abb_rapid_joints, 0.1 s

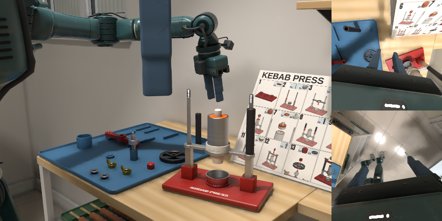R joints -19 122 33 112 -58 88 -145, 377 -325 383, 0 0 -100, 0 -100 0, 110. L joints 77 57 -74 79 -105 86 45, 550 406 205, 15 7 -99, 42 -91 0, 34. Torso joints 478. Base. Camera 376 -652 425, 3 97 -24, 100 -3 -2
T_ROB_R: MoveAbsJ [-19.0,122.3,32.6,111.6,-58.2,87.6,-144.5], vmax, fine, tool0;
T_ROB_R: g_MoveTo 110.0;
T_ROB_L: MoveAbsJ [76.6,57.2,-73.9,79.2,-105.0,86.4,45.4], vmax, fine, tool0;
T_ROB_L: g_MoveTo 33.6;
Set_torso [478.2];
Set_base [0.0,0.0,0.0];

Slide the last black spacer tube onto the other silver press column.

T_ROB_L: MoveAbsJ [73.8,61.6,-73.5,75.4,-104.1,82.6,38.7], vmax, fine, tool0;
